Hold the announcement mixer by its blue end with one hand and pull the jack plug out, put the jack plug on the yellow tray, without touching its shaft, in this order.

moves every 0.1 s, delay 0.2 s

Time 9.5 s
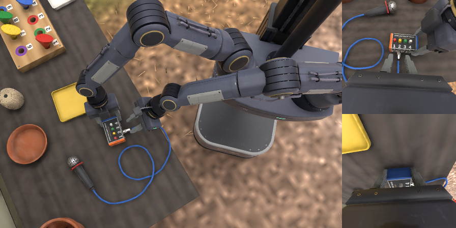C576 R440758314512594468594500535060e486647350 L460748306435572476465501594031e568672322

L494515498
L497510499
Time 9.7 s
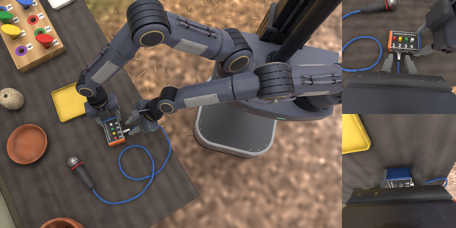C576 R440758314512594468594500535060e486647350 L458753305435572476465501594031e566677322

L499504500
hold
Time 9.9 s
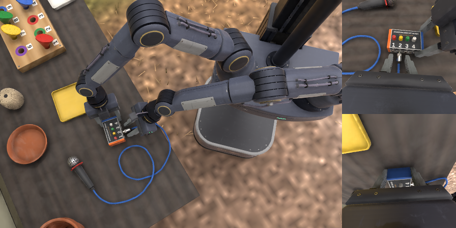C576 R440758314512594468594500535060e486647350 L456756305435572476465500594031e565680322

hold
L502499501500500500468
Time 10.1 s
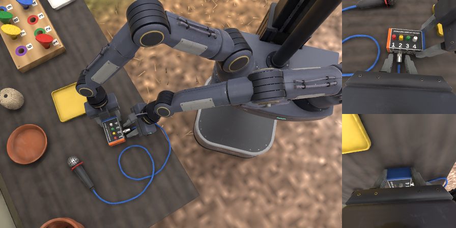C576 R440758314512594468594500535060e486647350 L456757305435572476465500594031e565681322

hold
hold
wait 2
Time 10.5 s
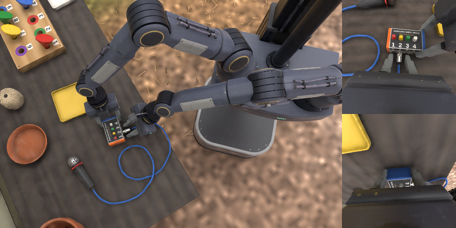C576 R440758314512594468594500535060e486647350 L456757305435572476465500594031e565680322

hold
hold
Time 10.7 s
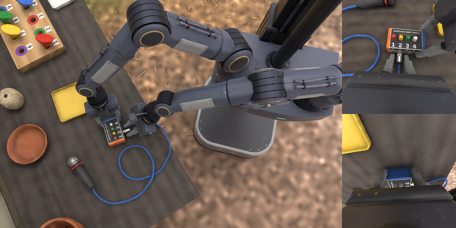C576 R440758314512594468594500535060e486647350 L456757305435572476465500594012e565680322

hold
hold
